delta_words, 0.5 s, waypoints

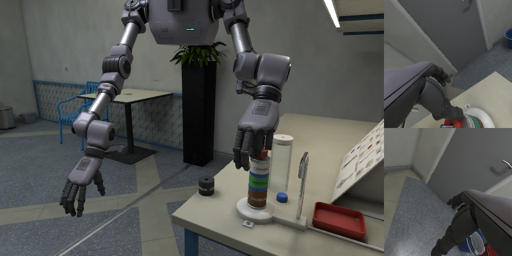R -317 440 689, 0 100 0, -33 0 -94, 96, tips 15 -12 123, 26 105 124, 5 106 125, -16 106 122, -40 102 103. L 132 230 544, 0 100 1, 51 0 86, 65, tips 20 -5 124, 24 -85 125, 5 -84 126, -11 -40 66, -27 -38 59. Base. Camera 1226, 0 28 96, 100 0 0

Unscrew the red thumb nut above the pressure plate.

R right 2 up 1 near 1 tipaway 0 L right 37 up 2 away 16 tipaway 0 close 5t495494500i500500500r500499499l500500499 B500500500
